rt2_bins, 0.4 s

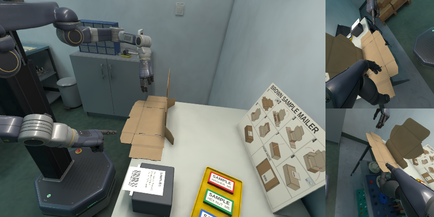R 362 -251 820, 6 8 -100, 68 73 9, 0, tips 32 83 88, 27 145 95, 5 40 64, -10 38 59, -21 38 55. L 477 189 900, 7 23 -97, -15 96 22, 70, tips 15 -5 124, 24 -90 125, 6 -90 125, -10 -40 66, -22 -39 59. Base. Camera 625 -649 1319, -3 83 -56, 99 8 6

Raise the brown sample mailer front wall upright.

0 118 161 103 136 118 151 255 128 128 128 128 128 128 128 128 128 128 128 128 128 128 128 154 83 130 132 126 122 137 128 122 128 128 133 128 128 132 128 128 128 128 128 128 128 128 128 128
